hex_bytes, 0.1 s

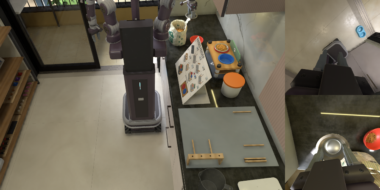R 398 1106 1846, 11 99 4, 27 1 -96, 64. L -452 1196 1655, 0 100 0, 75 0 66, 36. Base. Camera 1260, -3 77 64, 100 4 0

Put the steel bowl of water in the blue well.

84D8DF7D27F17FB85B37A8008008008008008009CC800800800
